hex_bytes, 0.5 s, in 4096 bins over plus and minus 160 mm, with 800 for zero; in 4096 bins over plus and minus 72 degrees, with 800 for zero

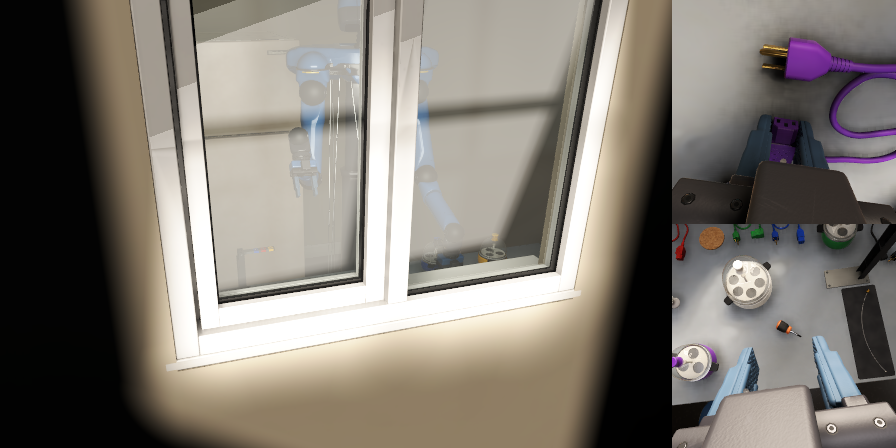R -107 693 1952, 15 81 -57, -94 -6 -33, 56. L 449 1081 1989, -3 100 10, -95 0 -31, 26. Base. Camera 1094, 0 39 92, 100 0 0

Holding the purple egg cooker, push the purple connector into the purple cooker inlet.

8008008008008008006778986637898157FF8CDFF1800800800
